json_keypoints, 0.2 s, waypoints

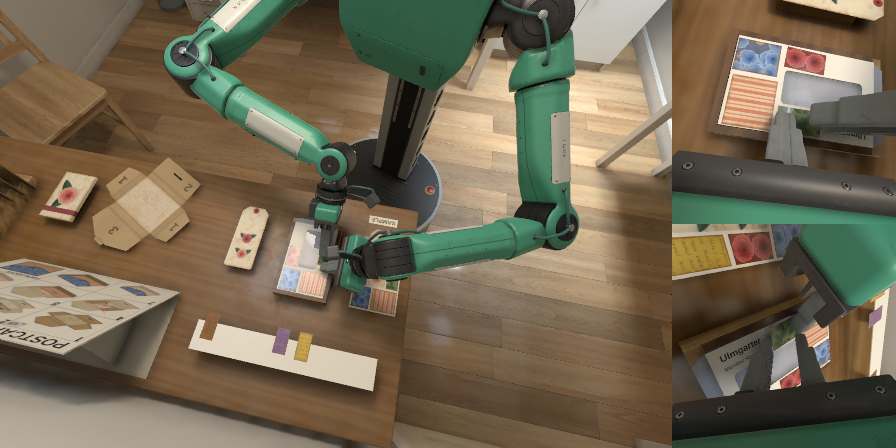R 594 78 64, 60 22 -77, 72 26 64, 25. L 631 104 50, 21 -60 -77, -94 -34 1, 0. Base. Camera 803 240 781, -35 -22 -91, -52 85 0
{"right": {"points": [521.2, 51.6, 156.0, 577.3, 72.3, 49.6, 609.8, 84.0, 78.5]}, "left": {"points": [606.2, 176.0, 143.1, 621.7, 101.0, 50.3, 640.6, 107.7, 50.1]}, "base": [0.0, 0.0, 0.000]}

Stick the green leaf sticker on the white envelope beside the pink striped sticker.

{"right": {"points": [522.5, 50.0, 158.7, 578.6, 72.0, 52.5, 611.0, 83.4, 81.6]}, "left": {"points": [605.4, 179.8, 145.2, 620.7, 106.0, 51.2, 639.5, 112.8, 51.1]}, "base": [-0.3, -0.4, 0.000]}
